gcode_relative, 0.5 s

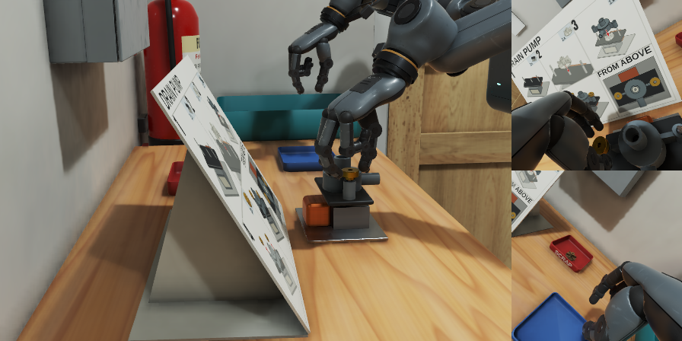R 508 -189 171, -1 0 -100, 100 0 -1, 14, tips 17 26 124, 25 67 125, 6 44 75, -13 40 66. L 571 252 114, 0 -1 -100, -97 -23 0, 35, tips 17 -21 124, 26 -72 125, 6 -73 125, -13 -41 67. Camera 858 1059 341, -18 -95 -27, -98 19 -2

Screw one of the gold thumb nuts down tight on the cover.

T1 G91 G1 X-0.1 Y-0.5 Z-0.1 A0.0 B0.0 C0.0 S13.6
T2 G91 G1 X2.4 Y-0.2 Z-1.5 A0.1 B0.4 C63.4 S35.0
